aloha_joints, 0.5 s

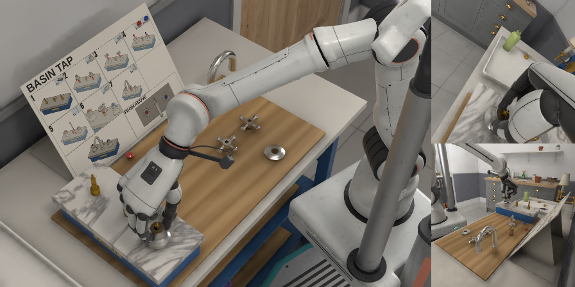R joints -62 6 112 26 44 -73, 225 530 131, -1 -1 -100, -17 99 -1, 11, tips 22 43 177, 22 88 178, 9 64 98, -14 59 88, -31 58 79. Torso joints 412. Camera -523 920 1352, 54 -39 -75, -58 -82 1
[-1.090, 0.097, 1.960, 0.445, 0.765, -1.279, 0.08, 0.022, 0.043, 0.177, 0.022, 0.088, 0.178, 0.009, 0.064, 0.098, -0.014, 0.059, 0.088, -0.031, 0.058, 0.079, 0.412]

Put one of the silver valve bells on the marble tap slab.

[-1.091, 0.096, 1.960, 0.440, 0.766, -1.273, 0.10, 0.007, 0.044, 0.176, 0.037, 0.089, 0.178, 0.009, 0.064, 0.098, -0.014, 0.059, 0.088, -0.030, 0.058, 0.079, 0.412]
